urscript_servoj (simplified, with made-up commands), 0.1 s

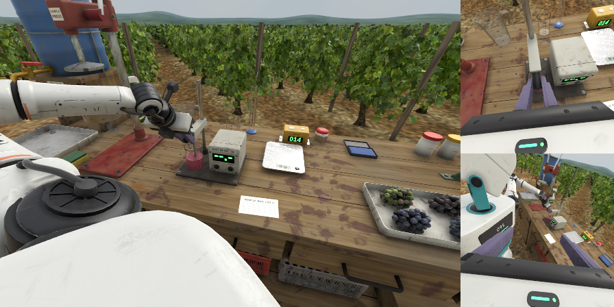R joints 87 41 -32 99 -44 89 -28, 330 -73 473, -22 87 -44, 95 29 9, 128. L joints 67 130 -77 120 -111 48 51, 291 672 158, 46 46 -76, 71 -71 1, 21. Torso joints 360. Camera 114 75 499, 42 72 -55, 86 -51 0
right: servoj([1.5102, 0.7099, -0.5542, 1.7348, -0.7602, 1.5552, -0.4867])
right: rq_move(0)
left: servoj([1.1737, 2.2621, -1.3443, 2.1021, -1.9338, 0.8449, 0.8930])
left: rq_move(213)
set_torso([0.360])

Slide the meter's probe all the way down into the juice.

right: servoj([1.5138, 0.7050, -0.5579, 1.7303, -0.7629, 1.5555, -0.4858])
left: servoj([1.1678, 2.2485, -1.3509, 2.0929, -1.9390, 0.8480, 0.8950])
left: rq_move(171)
